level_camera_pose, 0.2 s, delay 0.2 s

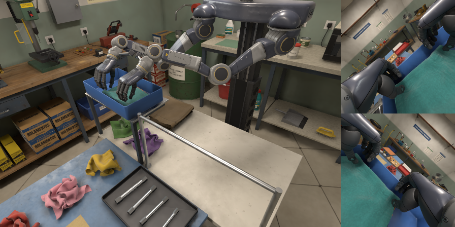R -341 472 909, -12 97 -23, -44 -26 -86, 25, tips 14 26 125, 21 65 125, 4 65 125, -12 65 122, -27 68 109. L -227 472 800, -22 96 -15, 79 26 55, 24, tips 15 -27 124, 21 -65 125, 4 -66 125, -13 -65 122, -28 -67 109. Base. Camera 845, -3 58 81, 100 5 0
R415618477488597477456474414025t500500500i500500500m500500500r500500500l500500500 L443618450478596485579526555024t500500500i500500500m500500500r500500500l500500500 B500500500

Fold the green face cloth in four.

R416608479487596475456472415022t501503500 L447608452477596484579528554022t500498500i500499500m500500501r500499500l500499500
